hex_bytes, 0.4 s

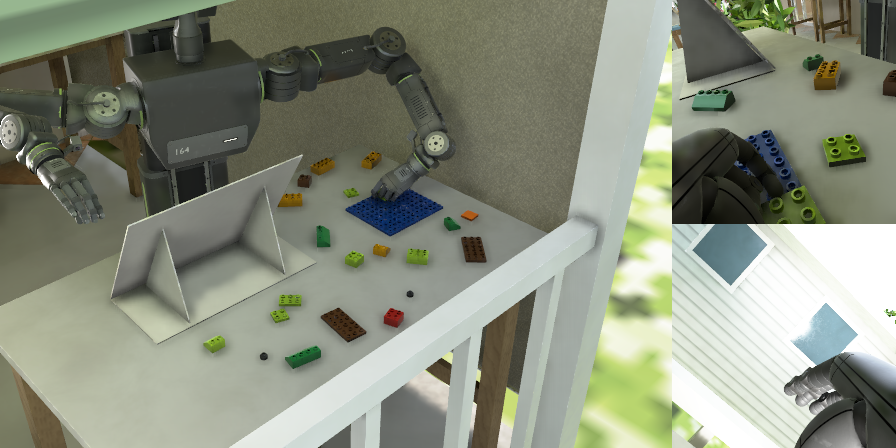R -436 754 1184, 34 87 -37, 58 -50 -64, 81, tips 13 -10 103, 18 89 104, 3 90 105, -11 90 102, -24 88 86. L 117 1066 1778, -34 87 34, 75 4 66, 17, tips 15 -19 90, 14 -59 91, 5 -38 53, -9 -36 47, -18 -35 43. Base. Camera 1077, 0 55 84, 100 0 0

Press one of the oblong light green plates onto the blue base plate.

7FA7FE8018008008000008008008008008008008008008008008008008008008008027FB7DA800800800CE680C83780F7FD7AA818800800802800800800800800800800800800
